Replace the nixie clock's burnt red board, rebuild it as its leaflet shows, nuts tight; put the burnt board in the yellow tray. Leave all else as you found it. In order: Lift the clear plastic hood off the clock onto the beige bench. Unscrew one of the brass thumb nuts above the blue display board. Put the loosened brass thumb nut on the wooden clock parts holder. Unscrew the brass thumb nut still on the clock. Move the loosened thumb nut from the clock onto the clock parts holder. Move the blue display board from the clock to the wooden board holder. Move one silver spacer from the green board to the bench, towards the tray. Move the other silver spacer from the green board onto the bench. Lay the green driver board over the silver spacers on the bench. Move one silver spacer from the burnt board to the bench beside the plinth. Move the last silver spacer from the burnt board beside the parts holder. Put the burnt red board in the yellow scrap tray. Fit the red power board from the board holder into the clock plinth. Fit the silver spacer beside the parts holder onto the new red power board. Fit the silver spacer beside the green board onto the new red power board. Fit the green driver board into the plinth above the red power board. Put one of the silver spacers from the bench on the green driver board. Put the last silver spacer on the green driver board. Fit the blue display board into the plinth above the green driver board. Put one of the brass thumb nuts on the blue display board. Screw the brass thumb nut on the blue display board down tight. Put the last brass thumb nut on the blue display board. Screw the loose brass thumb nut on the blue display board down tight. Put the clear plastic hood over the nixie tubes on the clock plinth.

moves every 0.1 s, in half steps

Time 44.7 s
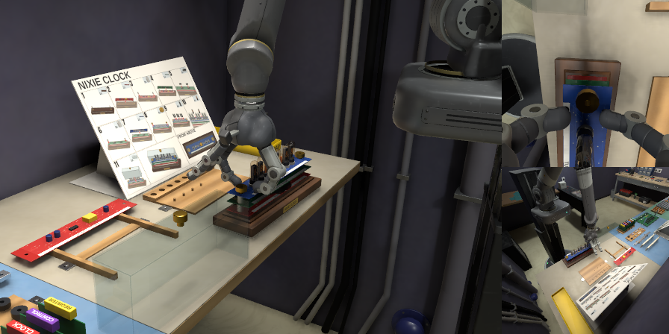C521 R503615510500600500415500553030t500472658i530622659m500525660r470624657e535451508

R490500481t500499500
R472502481t500499500
R477500469m500497499
R494498461
R498500468m500495499e498500484
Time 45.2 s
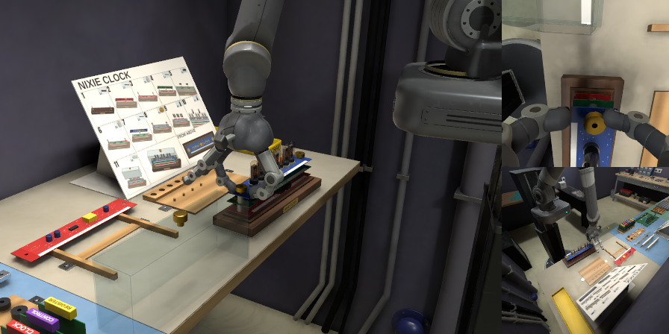C521 R501615502500600500415500553034t500473658i530622659m500530661r470624657e534452503

R468500500e489510509
R440500532m500494498
R468500531m500499499
R514500518m500501500
R532498522
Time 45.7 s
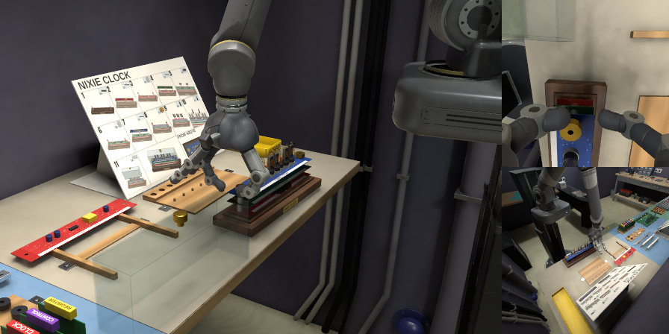C521 R495615505500600500415500553030t500471658i530622659m500524660r470624657e532454506

R528500535
R507502543
R496500540t500503499
R508498515
R528500487t500504499
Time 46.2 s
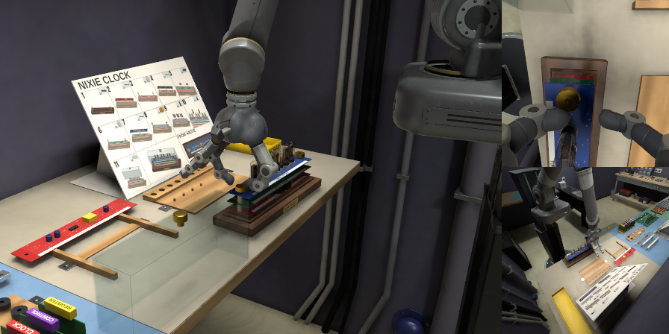C521 R499615513500600500415500553030t500471658i530622659m500525660r470624657e534453512

R516500468t500502500
R490500461
R485500474t500499500
hold
hold
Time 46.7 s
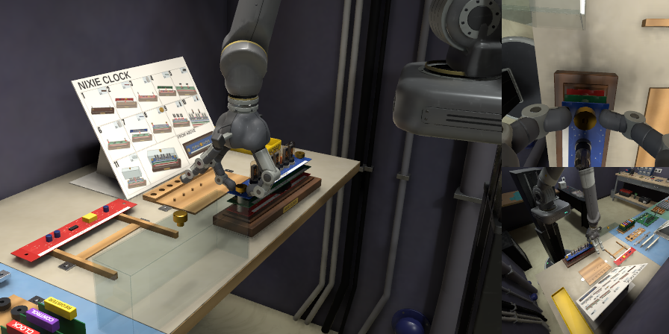C521 R500615506500600500415500553029t500472658i530622659m500525660r470624657e533453506

hold
R498500500500514500500
R498500500500530500500
R500498502500534500500
R502498502500534500500
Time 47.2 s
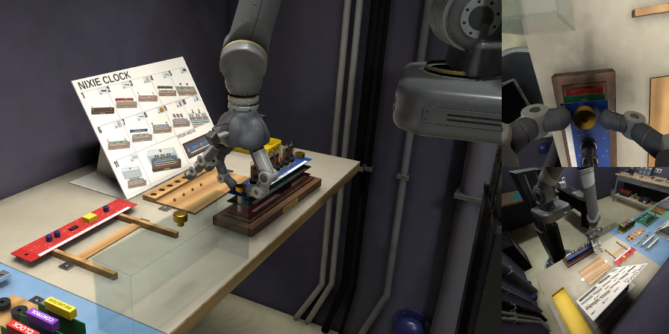C521 R500615506500600500426500567030t500472658i530622659m500525660r470624657e533453505

R500498500500534500500
R500500502500538500500t500504500i500502498m500496500
R500500500500564500500t500505500m500495500
R502500500500586500500t500505500
R500500500500564500500t500500501m500496500
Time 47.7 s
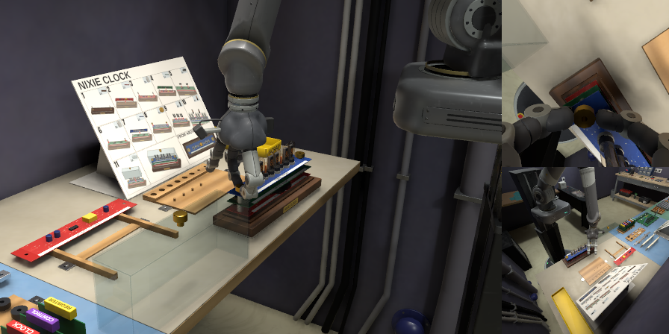C521 R500614506500600500473500596022t500476658i530621660m500521660r470624657e533453500

R500500500500528500500t500499499m500499499r500499501
Rt500501499i500499500m500496498r500495505
R500500500500490500500t500504498i500495504m500494497r500493506
R500500500500450500500t500504498i500493506m500495498r500492507
R500498500500412500500t500505498i500494504m500493498r500491507
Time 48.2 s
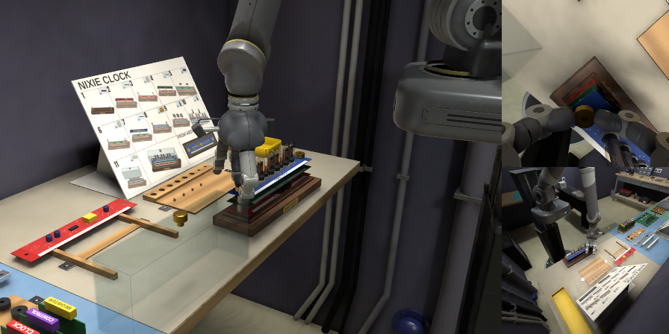C521 R500615506500600500469500595019t500476657i530614666m500519659r470616664e533453501

R498498500500396500500i500496503r500493505
R498500500500392500500t500505498i500496503r500494504
R500500498500392500500i500494504m500493497
R500498498500394500500i500497502r500496502
R500498498500394500500r500495503
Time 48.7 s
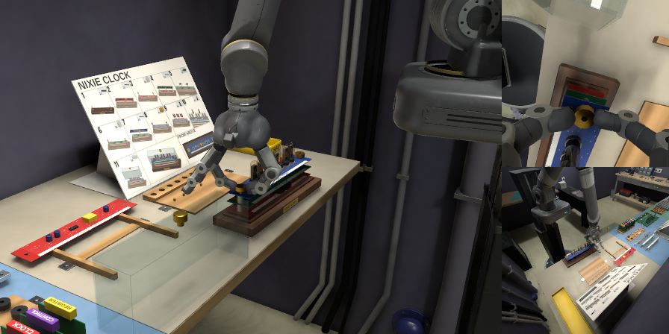C521 R499614506500600500405500531018t500477657i530607671m500519660r470608670e534453509

R500500498500402500500t500504499m500495498r500497502
R500500498498438500500t500501499m500498499r500501499
R500500500498482500500t500499500m500501500r500503498
R500500500500540500500t500498500m500502500
R502500500500588498500t500497500m500503500r500502499
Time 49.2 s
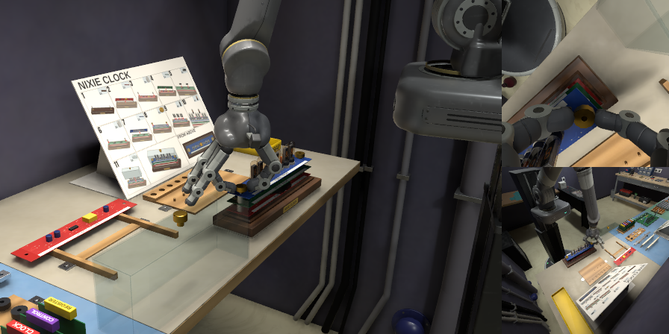C521 R499614506500600500401500486021t500475658i530607671m500520660r470607670e534453513

R502500500500606500500t500496500m500504500
R500500502500608500500
R500498502500606500500t500499500i500504497m500503500r500504498
R500500502500606500500t500506500i500517486m500496500r500516487e499500472
R502500502502606500500
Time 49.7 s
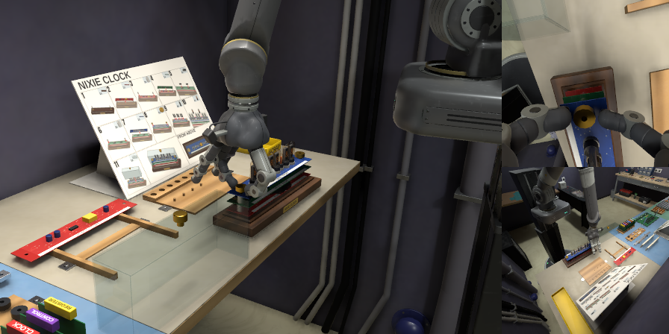C521 R500614506500600500438500578027t500473658i530613667m500524660r470614666e533452504

R502500502502600500500i500512490m500495500
R500500500500564500500t500500499m500500499r500504497
R500500500500526500500t500501499i500498502m500498498r500498502
Rt500503498i500493506m500494497r500493506
R500500500500490500500i500493506r500493506
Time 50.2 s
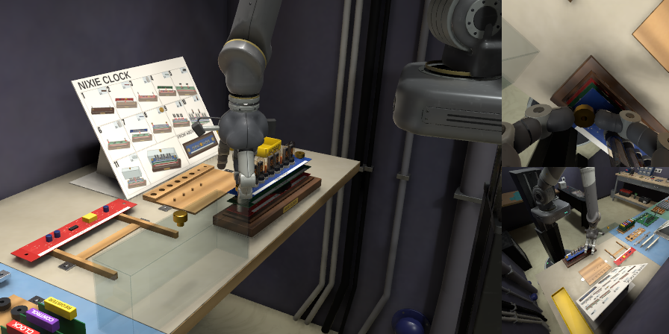C521 R500614506500600500485500599020t500476658i530621660m500520659r470621660e533453498

R498500500500450500500t500505498i500492506m500494498r500492506
R498498500500412500500i500492506m500494498r500492506
R498498500500396500500i500492506r500492506
R498500500500392500500t500505498i500492505r500492505
R498500500500394500500i500492505m500493497r500492505
